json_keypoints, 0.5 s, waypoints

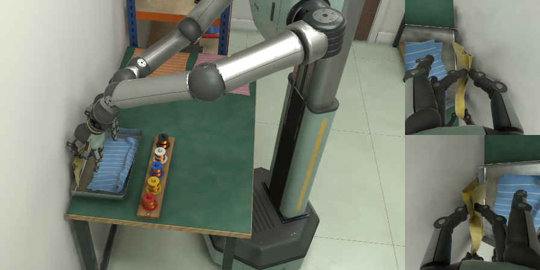R 692 -74 120, 47 -20 -86, -79 34 -51, 0, tips 0 -10 146, 23 84 143, 0 7 149, -23 87 142. L 770 72 141, 47 -20 -86, 79 -35 51, 0, tips 0 1 144, 23 -77 145, 0 -17 145, -23 -79 145. Base. Camera 748 1171 1294, -24 -66 -71, -95 31 4
{"right": {"points": [635.2, -49.5, 223.4, 699.6, -77.1, 125.5, 683.8, -70.4, 115.2], "thumb": [0.0, -10.1, 146.4], "index": [23.0, 84.0, 143.1], "middle": [0.0, 7.4, 148.5], "ring": [-23.0, 86.6, 141.6]}, "left": {"points": [713.5, 97.0, 243.9, 777.6, 69.0, 146.0, 761.8, 75.9, 135.7], "thumb": [0.0, 0.8, 143.9], "index": [23.0, -77.3, 144.9], "middle": [0.0, -17.0, 144.6], "ring": [-23.0, -79.1, 144.9]}, "base": [0.0, 0.0, 0.000]}

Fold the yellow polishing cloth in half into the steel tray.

{"right": {"points": [628.8, -45.5, 225.5, 689.1, -72.1, 124.7, 673.0, -65.1, 115.2], "thumb": [0.0, 6.2, 139.0], "index": [23.0, 88.3, 140.2], "middle": [0.0, -17.4, 135.7], "ring": [-23.0, 88.7, 140.2]}, "left": {"points": [710.2, 98.7, 240.3, 769.8, 72.3, 139.1, 753.6, 79.4, 129.7], "thumb": [0.0, -10.8, 137.7], "index": [23.0, -77.4, 144.9], "middle": [0.0, -3.2, 139.5], "ring": [-23.0, -78.8, 145.1]}, "base": [0.1, 0.0, 0.000]}
